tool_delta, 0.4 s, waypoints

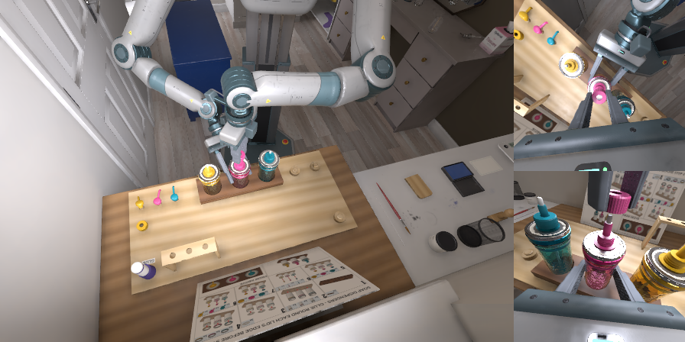R -21 749 404, 43 53 -73, -86 0 -50, 64. L -21 609 404, 0 100 0, 41 0 91, 32. Base. Camera 1656, 5 87 49, 100 -5 0

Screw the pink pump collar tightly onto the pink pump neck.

R500500500500500500490 L500499506500499499468
